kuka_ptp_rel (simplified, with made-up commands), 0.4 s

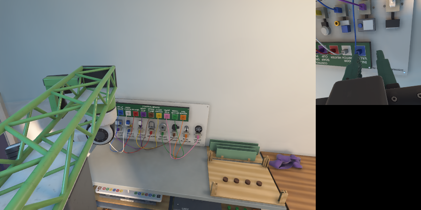R joints -98 75 113 122 39 -1 69, 805 145 214, 87 -46 -17, 45 89 -11, 30. Torso joints 539. Base. Camera -387 -212 930, 91 -4 -42, -4 -100 0

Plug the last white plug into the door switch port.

PTP_REL {A1 -0.21, A2 1.42, A3 -0.02, A4 2.39, A5 -16.71, A6 -5.94, A7 -15.12}
